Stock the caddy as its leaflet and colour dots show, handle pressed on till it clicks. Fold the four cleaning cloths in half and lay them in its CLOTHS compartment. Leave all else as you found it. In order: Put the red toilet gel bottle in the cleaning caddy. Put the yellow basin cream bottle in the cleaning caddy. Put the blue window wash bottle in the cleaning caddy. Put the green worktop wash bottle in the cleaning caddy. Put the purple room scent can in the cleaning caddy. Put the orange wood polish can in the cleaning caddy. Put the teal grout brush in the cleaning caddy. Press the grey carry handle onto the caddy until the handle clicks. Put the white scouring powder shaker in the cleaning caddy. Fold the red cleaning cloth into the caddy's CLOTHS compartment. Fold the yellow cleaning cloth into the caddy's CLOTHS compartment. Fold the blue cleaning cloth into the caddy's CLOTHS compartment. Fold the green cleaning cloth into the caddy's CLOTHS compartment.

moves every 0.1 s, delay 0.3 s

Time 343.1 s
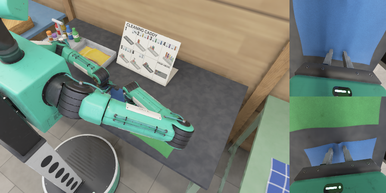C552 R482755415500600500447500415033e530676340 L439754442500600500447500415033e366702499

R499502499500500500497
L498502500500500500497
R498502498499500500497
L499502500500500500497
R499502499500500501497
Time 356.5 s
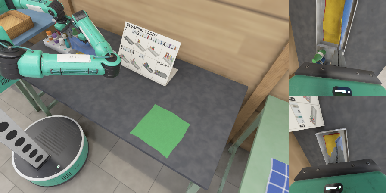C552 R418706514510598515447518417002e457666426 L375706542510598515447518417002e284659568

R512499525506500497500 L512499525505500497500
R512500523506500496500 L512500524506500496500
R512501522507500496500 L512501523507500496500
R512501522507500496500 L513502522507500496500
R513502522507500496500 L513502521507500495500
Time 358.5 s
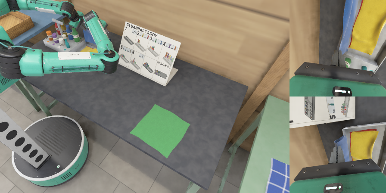C552 R435712544525589538452545425002e453670436 L392712571525589538452545425002e287660567

hold
hold
hold
hold
hold
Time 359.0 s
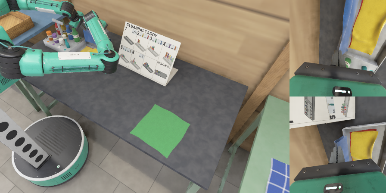C552 R435712544525589538452545425002e453670436 L392712571525589538452545425002e287660567

hold
hold
hold
hold
hold
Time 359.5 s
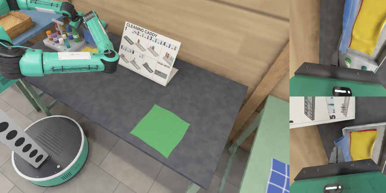C552 R435712544525589538452545425002e453670436 L392712571525589538452545425002e287660567

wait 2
R498500499 L498499499
R498501498 L497501498
R497503496 L497503496
R496504495 L497505495
R497507496 L497507496e499501500
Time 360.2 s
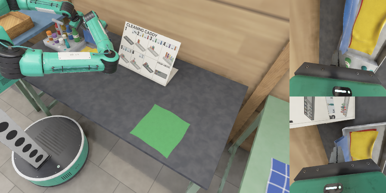C552 R435712544525589538452545425002e453670436 L392712571525589538452545425002e287660567

R498509499 L497509498
R499509501 L499509501
R500508503 L501509503
R502507504 L502507503
R502505503 L501505503
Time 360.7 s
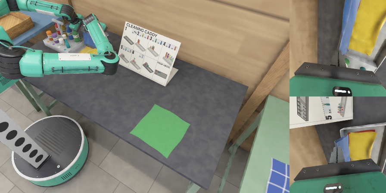C552 R434717542525589538452545425002e453672435 L391716570525589538452545425002e286661567

R501503502 L501503503
R500501502 L500501501
L500500500
hold
R499499499
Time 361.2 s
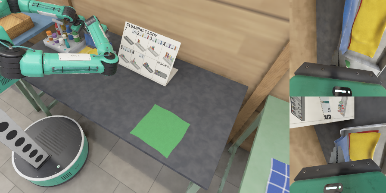C552 R435720544525589538452545425002e452673436 L393720572524589538452545425002e287663566

hold
hold
hold
L498499500
hold
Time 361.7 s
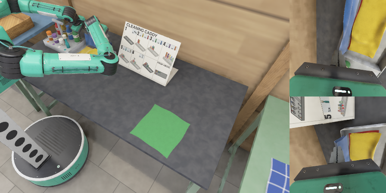C552 R435720544525589538452545425002e452673436 L393720572525589538452545425002e288663566

L498498499
hold
hold
hold
hold
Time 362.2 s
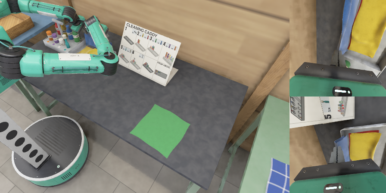C552 R435720544525589538452545425002e452673436 L392720572525589538452545425002e287663566

hold
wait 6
R498501499 L498502499
R497504497 L497505497
R495509494 L496509494
R494512491 L494511491
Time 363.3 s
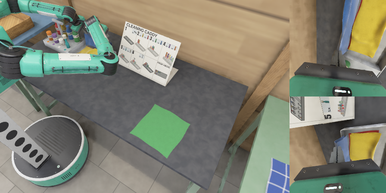C552 R435720544525589538452545425002e452673436 L392720572525589538452545425002e287663566

R492513488 L491513487
R491512485 L490513486
R490512484 L490513485
R489512485 L490513485
R490513485 L490513485
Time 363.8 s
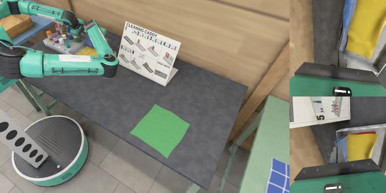C552 R433726541525589538452545425002e452676433 L390725568525589538452545425002e286666566

R490513485e501503493 L490512485
R490513485 L489513485
R490512485 L489513484e497506499
R490513485 L490512485
R490513485 L491512485
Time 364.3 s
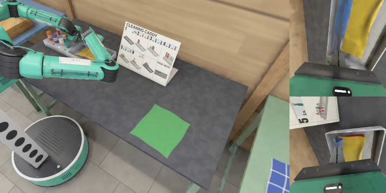C552 R428733533525589538452546425002e452679428 L385733560525589538452545425002e283671565

R490513485 L490513485
R490512485 L490513485
R490511486 L490512486
R492510487 L491510487
R494507491 L494507491
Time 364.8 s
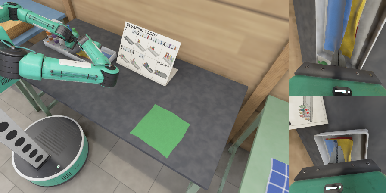C552 R423741525525589538452546425002e452682423 L380741552525589538452545425002e281676565

R496504494 L496504495
R497502497 L497502497
hold
hold
hold
